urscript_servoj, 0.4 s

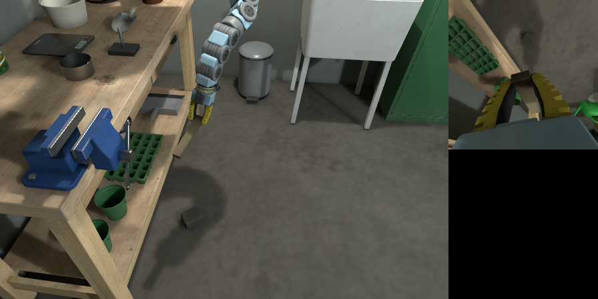R joints 13 -9 -26 28 -53 -21 -9, 388 -9 620, 19 -23 -95, 33 93 -16, 30. Torso joints 286. Base. Camera 1403 162 1444, -72 -5 -70, -5 100 -1
servoj([0.2324, -0.1497, -0.4503, 0.4835, -0.9231, -0.3591, -0.1615])
rq_move(171)
set_torso([0.286])
set_base([0.000, 0.000, 0.0000])

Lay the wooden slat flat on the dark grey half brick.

servoj([0.4242, -0.1865, -0.3102, 0.4430, -0.6400, -0.3052, -0.1469])
rq_move(197)
